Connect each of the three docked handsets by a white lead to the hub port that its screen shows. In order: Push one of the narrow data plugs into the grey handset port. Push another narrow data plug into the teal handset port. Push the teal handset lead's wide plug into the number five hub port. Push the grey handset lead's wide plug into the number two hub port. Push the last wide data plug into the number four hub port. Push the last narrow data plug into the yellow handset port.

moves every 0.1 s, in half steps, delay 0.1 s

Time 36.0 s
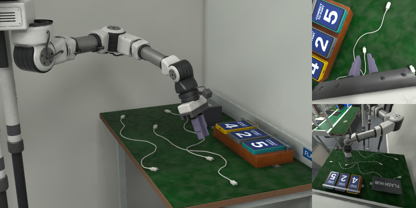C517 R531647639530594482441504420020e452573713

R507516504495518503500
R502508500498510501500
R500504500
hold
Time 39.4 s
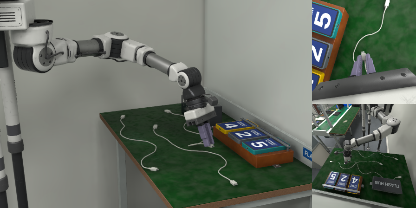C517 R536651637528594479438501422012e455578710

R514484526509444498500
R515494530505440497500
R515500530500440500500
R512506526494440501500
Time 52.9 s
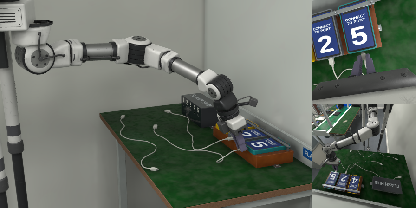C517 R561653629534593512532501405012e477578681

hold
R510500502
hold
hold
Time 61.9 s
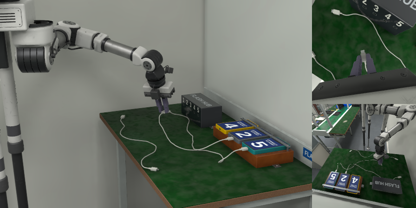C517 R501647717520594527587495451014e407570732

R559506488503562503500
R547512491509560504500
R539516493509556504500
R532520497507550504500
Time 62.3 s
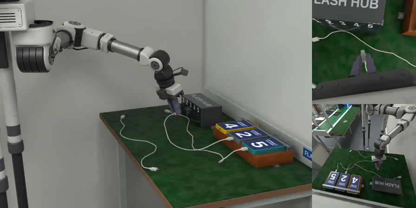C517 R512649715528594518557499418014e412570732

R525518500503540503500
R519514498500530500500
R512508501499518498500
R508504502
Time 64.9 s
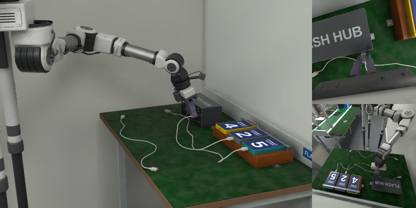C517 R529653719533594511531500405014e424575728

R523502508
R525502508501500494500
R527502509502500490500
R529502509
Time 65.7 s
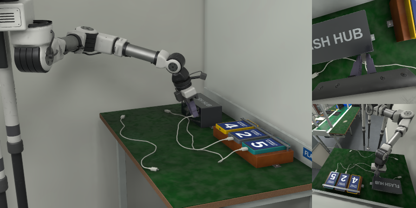C517 R530653719532594511531500405014e425575728

R498500500500500500500
R496500499
R496500499
hold
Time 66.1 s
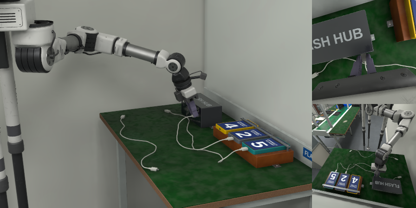C517 R530653719533594511531500405014e425575728

hold
R496500499500500502510
R496500499500500502508
hold
hold
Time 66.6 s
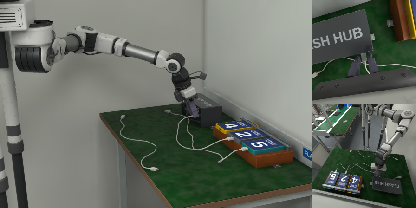C517 R529653719532594511531500405024e425575728

hold
hold
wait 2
R498496500
R494490499
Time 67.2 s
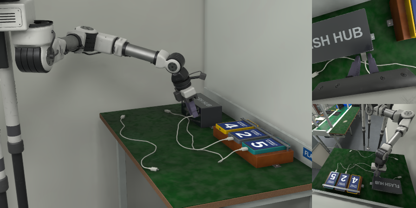C517 R529653719532594511531500405022e425575728

R490480498500498500500
R485474501500494502504
R481474510499482506500
R478480521496466509500
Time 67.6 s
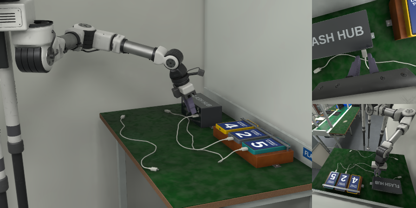C517 R527649719531594512535500406022e423572729

R479488536491452512500
R478494548486440513500
R477498554481434512500
R476500558479434509500
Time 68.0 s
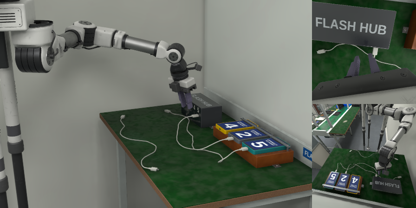C517 R522646728518597513567498426026e424570729

R475502560482434508500
R477502560486432505500
R481500561491432502500
R480500563496432499500
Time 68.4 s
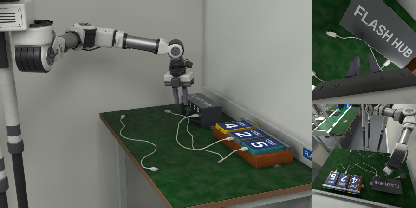C517 R517647740508599507594494467026e424571729

R479500563500434500500
R479500563501434502500
R479500561501432504500
R479502559501432506500
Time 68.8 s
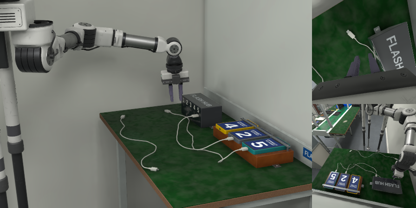C517 R512646753503599510599495516026e423571729

R481504551501432506500
R484510541499436504500
R488516532499444504500
R490520524499454504500
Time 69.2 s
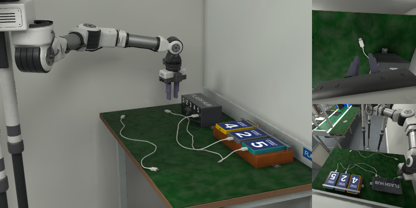C517 R508648763495599509580499560026e428572727

R495520511500468502500
R497518505500480500500
R500512500500490500500
R502506500
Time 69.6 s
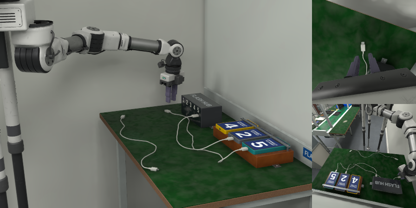C517 R507652766492599507565500576026e431575726

hold
hold
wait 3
R492512506
R485524511
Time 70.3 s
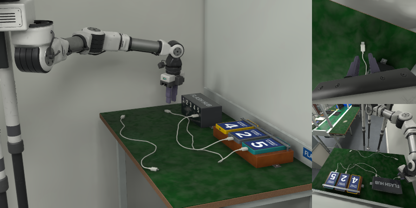C517 R507652766492599507565500576026e431576726

R480536514500498500500
R485540513
R489538510
R497532503
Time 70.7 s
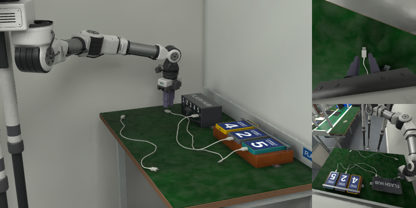C517 R504659768492599507564500577026e430579726

R500522500
R500514500
R500506500
hold
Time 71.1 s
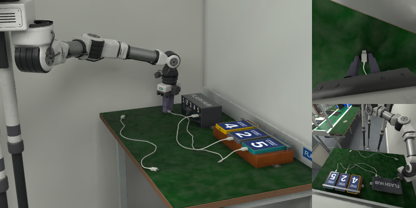C517 R503664769492599507564500577026e430582726

hold
R500500500500500500474
hold
hold
hold
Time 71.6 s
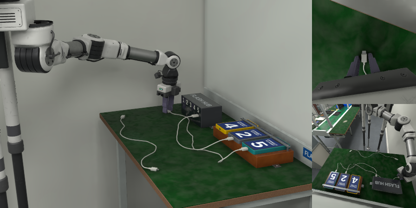C517 R503664769492599507564500577021e430582726

hold
hold
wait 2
R500488500
R500474500
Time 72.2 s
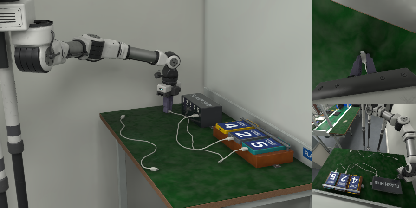C517 R503664769492599507564500577015e430582726

R500452500500502500500
R500438498501506502500
R499434494503518503500
R499444487505532505500
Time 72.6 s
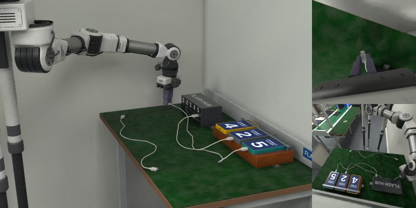C517 R504653768491599508567500574015e429577727

R496462483511546507500
R497480477515558506500
R500492473517564498500
R503496470516566492500
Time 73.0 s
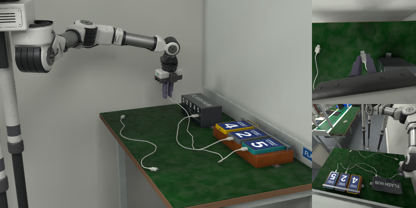C517 R503646764493598520589497545015e424569728

R504498468514566487500
R504500466507566487500
R504500466504566491500
R503500464501566496500
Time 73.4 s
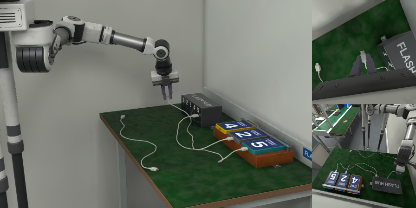C517 R504646757515595526599487492015e409566732

R501500463503564503500
R501500463506562508500
R498502465510562511500
R498504467513562514500
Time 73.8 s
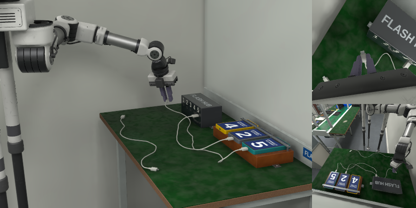C517 R505646750521595522588491453015e406565732

R499510471513562514500
R500518475512562511500
R503526480507558506500
R508532485500552500500
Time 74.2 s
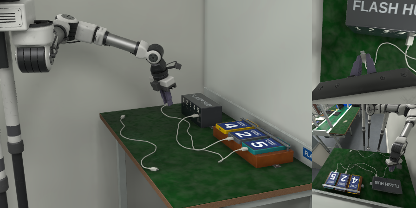C517 R504649744523595520558503419015e406564732

R510530492497542497500
R513524499495532497500
R512512501497518497500
R510506502498508500500
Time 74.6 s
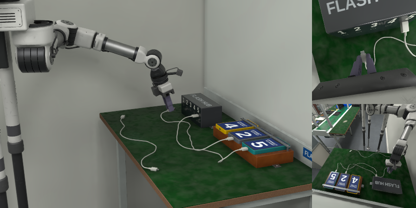C517 R507655742529595510533500406015e404569733

hold
R504500501
hold
hold
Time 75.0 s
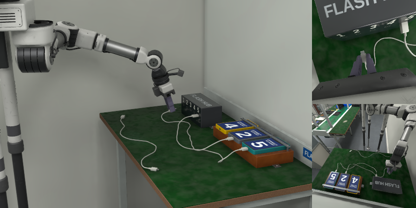C517 R508655743529595509531500405015e405571733

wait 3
R508500502498500508500
R517498506496500516500
R527496509493500521500
R527496509492500523500
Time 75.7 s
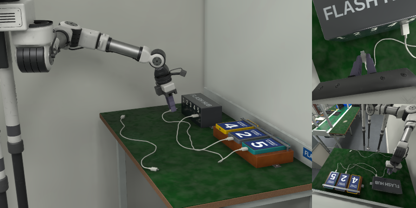C517 R509655743524597508531500405015e410571732

R521496505493500519500
R514498503497500512500
R506498501499500506500
hold
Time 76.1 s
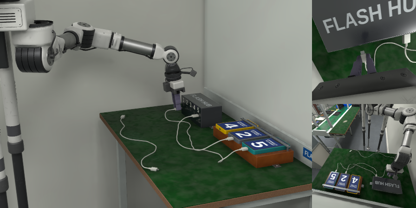C517 R514654745511599503531500405015e422571729

hold
hold
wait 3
R510500502
R517500506
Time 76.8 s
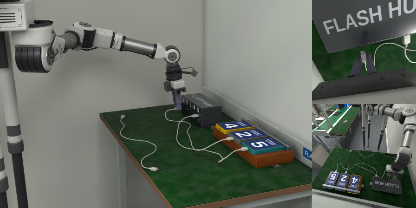C517 R514654745510599503531500405015e423571729

R521500507
R519500507
R516500504
R510500502
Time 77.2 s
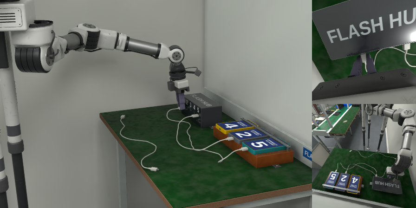C517 R518654746510599503531500405014e427572728

R510500502502502499500
R512500503
R510500502501500496500
hold
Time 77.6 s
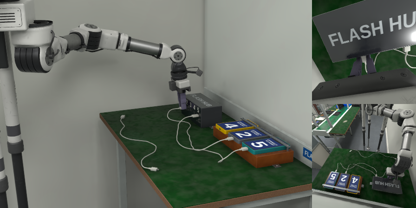C517 R519654747509599504531501405014e428573727

R508500502
R508500502500500498500
hold
R510500502
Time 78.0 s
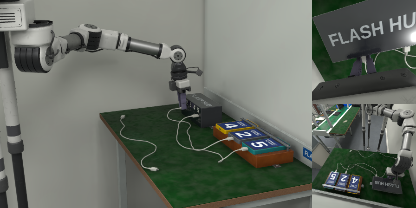C517 R519654747510599503531500405014e428573727

R517500504501500496500
R525502506501500494500
R529502507502500492500
R527502509504500491500
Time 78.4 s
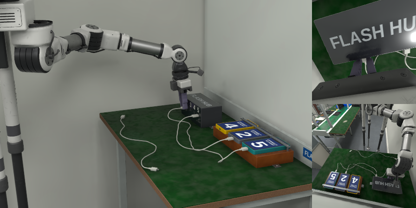C517 R521654747509600503531500405014e430573726

R529502509
hold
hold
R515500506501500494500
R504500501500500498500
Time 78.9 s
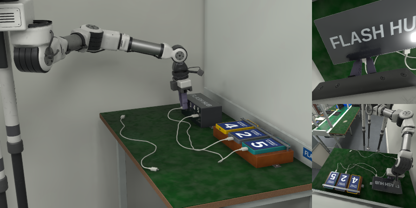C517 R521654747509600503531500405014e430574726

R498500500
R496500499500500500500
R496500499
hold
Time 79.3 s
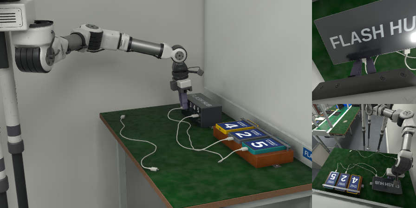C517 R521654747510599503531500405014e429573727

hold
R496500499500500502510
R496500499500500502508
hold
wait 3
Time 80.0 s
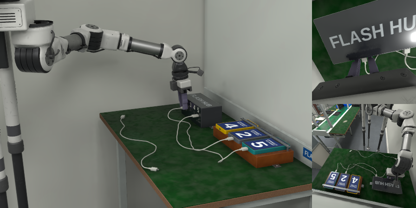C517 R520654747509600503531500405022e429573726

hold
hold
R496496499
R494490499
R488480497
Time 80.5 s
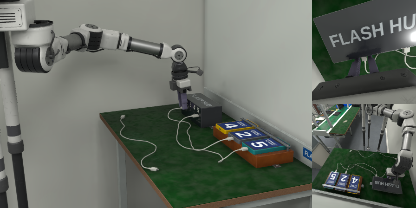C517 R520653747509600503531500405022e429573727

R480474497500496498500
R459472498503484495500
R438476499506472491500
R415484502509458488500
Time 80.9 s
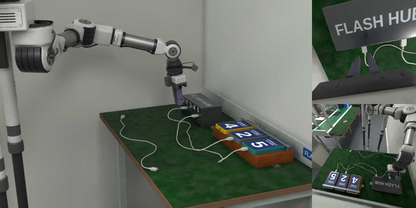C517 R511648746512599507541501409022e418566730

R394492505512448484500
R379496506511444482500
R373498506507444479500e366466500
R371500504503446480500e366482492
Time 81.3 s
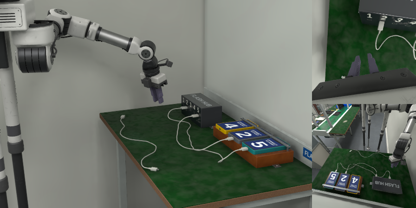C517 R491646747519596520570501428022e399559732

R376502503500446482500
R388506504498444489500
R404510503501446496500
R425516504503452505500
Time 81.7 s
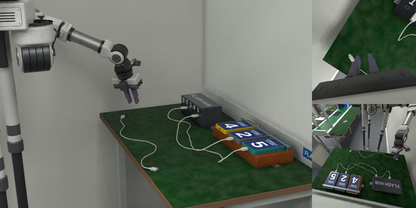C517 R463647748518594530594493465022e370555728

R444520503503458511500
R467520502503470511500
R485518501502480509500
R496512501
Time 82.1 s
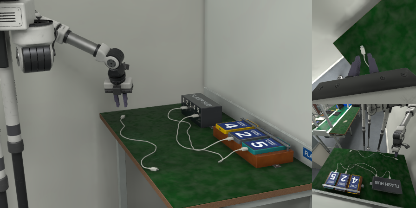C517 R455650748506593535599499486022e370556728

R500506500
R500502500
hold
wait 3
R502510509
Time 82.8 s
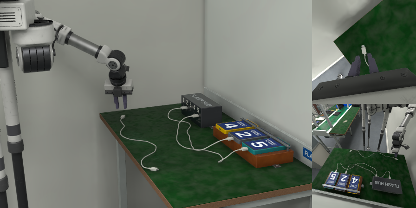C517 R455652748503594535599501489022e372557729

R502522519
R503536523498502500500
R503542521
R501538513
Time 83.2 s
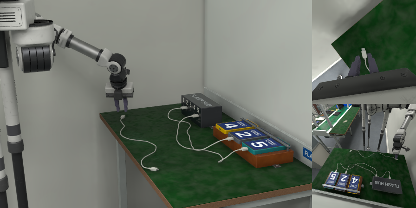C517 R455657752504594534599500488022e373560730

R501530504
R500522500
R500514500
hold
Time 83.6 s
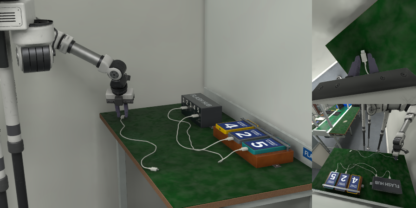C517 R455663753504594534599500488022e374564731

hold
R500500500500500500478
hold
hold
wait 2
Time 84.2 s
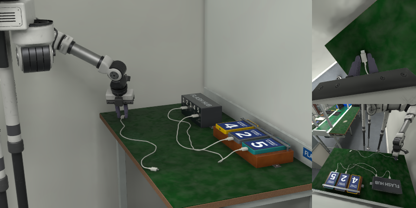C517 R455664753504594534599500488016e374565731

hold
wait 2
R500488500
R500474500
R502454499500502500500
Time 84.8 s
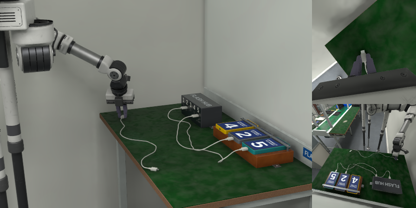C517 R455663753504594534599500488014e374564730

R510440494500506498500
R526438486500516498500
R549446475499526496500
R577464461496538493500
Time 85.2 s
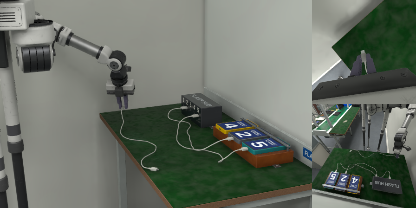C517 R458652752507594534598499483014e373557729

R599482450494548492500
R613494443497552495500e569504513
R618498438502552500500e592504512
R616500438506550508500
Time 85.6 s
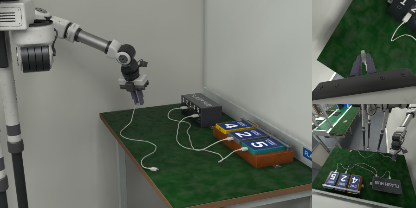C517 R481646741522594526585495448014e388557732

R611502441510550511500
R599508448510550509500
R585514457509548506500
R568520467503546503500
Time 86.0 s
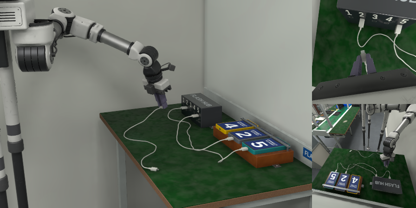C517 R501647730524594524564503424014e405558732

R551524475499542498500
R536524486493534494500
R524518496493526496500
R516510500495514497500
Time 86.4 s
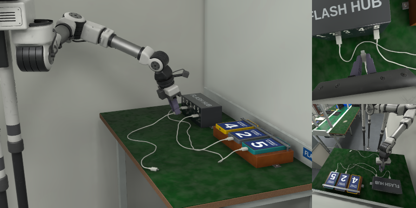C517 R513652725530594516539503408014e413563731

R510504502496506499500
R506500501498502500500
hold
hold
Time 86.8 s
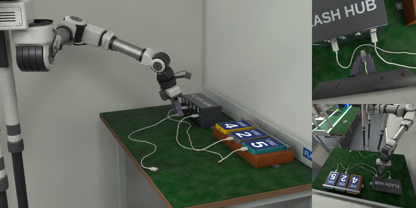C517 R515653725532594511532500405014e413566731

hold
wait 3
R511500505
R525500508
R534500510
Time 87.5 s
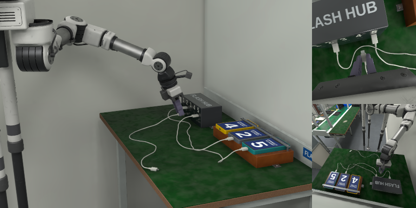C517 R518653726532594511532500405014e415566731

R536500511
R531500510
R523500508
R515500506
